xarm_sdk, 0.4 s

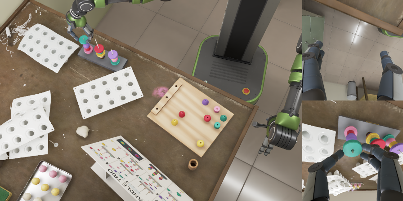R 396 -749 140, 22 8 -97, -13 99 5, 38, tips 0 -28 145, 12 28 146, -12 25 146. L 627 163 94, 0 0 -100, -100 0 0, 126, tips 0 75 145, 12 -74 147, -12 -74 147. Camera 1074 -136 1357, -35 -16 -92, -28 96 -6
right.set_servo_cartesian([396.0, -748.9, 140.4, 176.8, 13.0, -173.2])
right.set_gripper_position(256)
right.move_thumb(0.0, -28.5, 145.3)
right.move_index(11.5, 28.4, 146.4)
right.move_middle(-11.5, 24.6, 145.8)
left.set_servo_cartesian([627.1, 162.7, 93.9, 179.9, 0.1, -89.9])
left.set_gripper_position(850)
left.move_thumb(0.0, 75.2, 145.4)
left.move_index(11.5, -74.1, 146.5)
left.move_middle(-11.5, -74.1, 146.5)

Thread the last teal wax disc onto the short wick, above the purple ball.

right.set_servo_cartesian([395.1, -748.7, 111.6, 176.9, 13.0, -173.2])
right.set_gripper_position(248)
right.move_index(11.5, 28.5, 146.5)
right.move_middle(-11.5, 24.3, 145.8)
left.set_servo_cartesian([627.1, 162.9, 93.9, 179.9, 0.1, -89.8])
